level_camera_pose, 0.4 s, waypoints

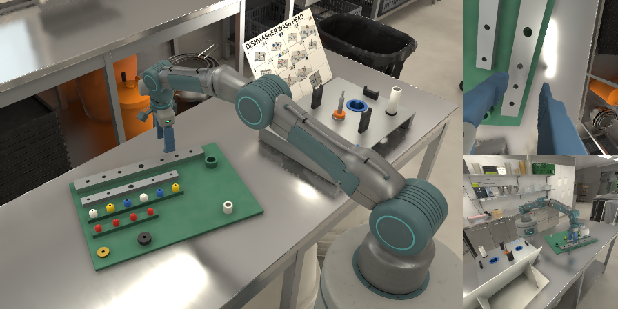R -218 948 1225, -7 98 17, -42 -18 89, 56. Base. Camera 1041, 0 64 77, 100 -1 0
R446737556493598517458482589056 B500500500

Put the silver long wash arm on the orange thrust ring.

R445737556493598517458482589056 B484588500
